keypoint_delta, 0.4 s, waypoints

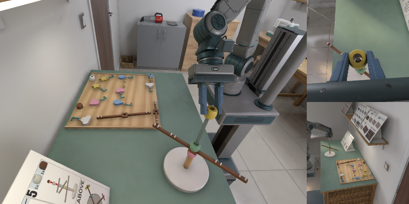R 179 269 303, 7 75 -66, -99 0 -10, 31. Base. Camera 597, 5 64 77, 100 -8 0

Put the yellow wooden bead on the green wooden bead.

R499565500469500496531500502 B500500500
